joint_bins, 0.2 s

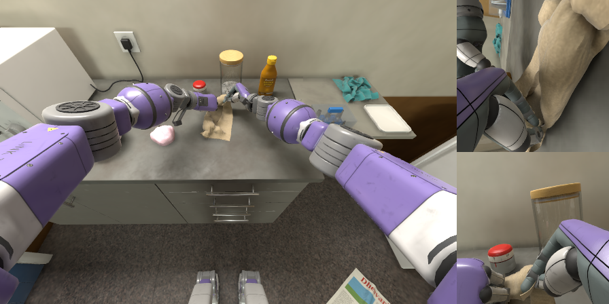R joints 68 11 -71 38 -22 8 128, 689 14 964, 29 73 -62, 94 -8 34, 0, tips 9 58 115, 21 30 113, 6 47 63, -10 43 56. L joints 80 17 -97 37 -32 23 50, 685 81 920, 71 1 -70, -1 100 -1, 0, tips 16 -40 122, 16 -55 123, 7 -43 70, -10 -41 61. Torso joints 526. Base. Head 0 54. Camera 93 0 1412, 58 0 -81, 0 -100 0

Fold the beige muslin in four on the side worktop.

128 128 128 128 128 128 128 0 128 128 128 128 128 128 128 128 128 128 128 128 128 128 128 127 128 129 128 0 128 127 128 128 129 128 128 128 127 128 128 127 128 128 128 128 128 128
